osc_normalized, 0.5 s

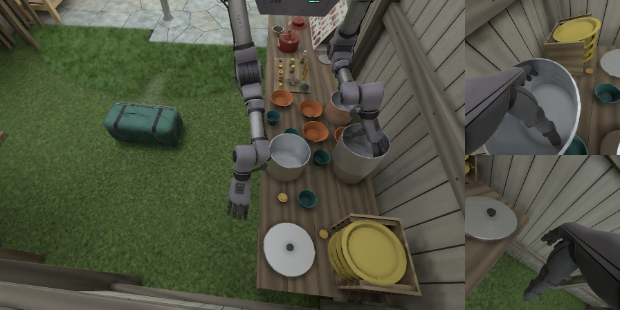R 606 -115 980, 1 0 -100, 100 0 1, 96, tips 15 -12 123, 26 105 124, 5 106 125, -16 106 122, -40 102 103. L 361 321 1081, 6 -23 -97, -70 -70 12, 96, tips 15 13 121, 29 -131 106, 5 -132 107, -19 -131 103, -44 -121 86. Base. Camera 907 -115 1867, -50 -7 -86, -10 99 -2

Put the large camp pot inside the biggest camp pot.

[0.000, 0.000, 0.000, 0.000, 0.000, 0.000, -1.00, 0.000, 0.000, 0.000, 0.000, 0.000, 0.000, 0.000, 0.000, 0.000, 0.000, 0.000, 0.000, 0.000, 0.000, 0.000, 0.000, 0.000, 0.000, 0.000, 0.000, 0.000, -1.00, 0.000, 0.000, 0.006, 0.000, 0.008, 0.007, 0.000, 0.006, 0.006, 0.000, 0.000, 0.000, 0.000, 0.000, 0.000, 0.067, -0.607, 0.112]
